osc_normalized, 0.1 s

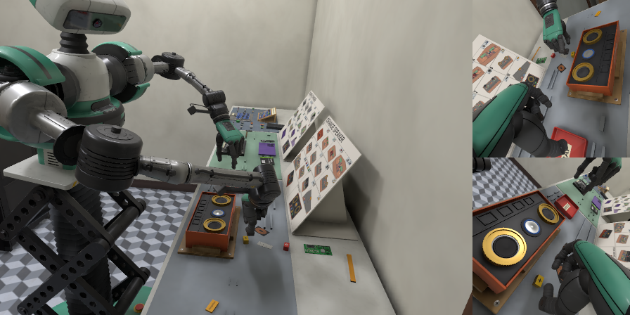R 521 -41 847, 0 0 -100, -28 96 0, 14, tips 17 26 107, 17 67 107, 6 44 74, -10 41 66, -21 39 60. L 404 212 931, 0 0 -100, -77 64 0, 41, tips 15 -9 125, 15 -85 126, 6 -43 74, -10 -40 66, -21 -39 60. Base. Camera 598 -772 1347, -15 92 -37, 98 18 5

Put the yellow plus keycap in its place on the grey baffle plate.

[0.004, -0.002, -0.054, 0.000, 0.000, 0.000, 0.69, 0.000, 0.000, 0.000, 0.000, 0.000, 0.000, 0.000, 0.000, 0.000, 0.000, 0.000, 0.000, 0.000, 0.000, 0.000, 0.000, 0.000, 0.000, 0.000, 0.000, 0.000, 0.16, 0.000, 0.000, 0.000, 0.000, 0.000, 0.000, 0.000, 0.000, 0.000, 0.000, 0.000, 0.000, 0.000, 0.000, 0.000, 0.000, 0.000, 0.000]
